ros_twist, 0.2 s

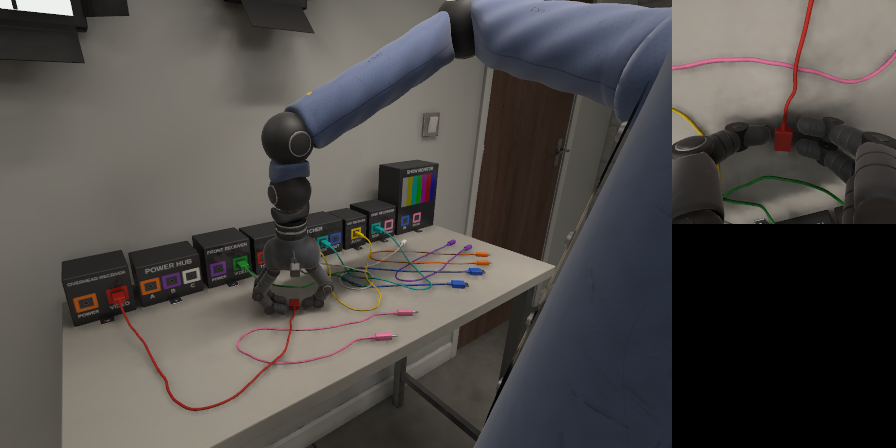R 677 -69 2, 10 -5 -99, 48 88 1, 30, tips 0 -27 158, 15 25 158, -15 26 160. Base. Camera 82 250 423, 77 -55 -33, -58 -81 0

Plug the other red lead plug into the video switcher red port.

twist: {linear: {x: 0.000, y: 0.000, z: 0.000}, angular: {x: 0.00, y: 0.00, z: 0.00}}
gripper: {position: 0.022}
thumb: {thumb_x: 0.000, thumb_y: 0.027, thumb_z: 0.002}
index: {index_x: 0.000, index_y: -0.020, index_z: 0.001}
middle: {middle_x: 0.000, middle_y: -0.026, middle_z: 0.000}
cmd_vel: {linear: {x: 0.000, y: 0.000}, angular: {z: 0.00}}
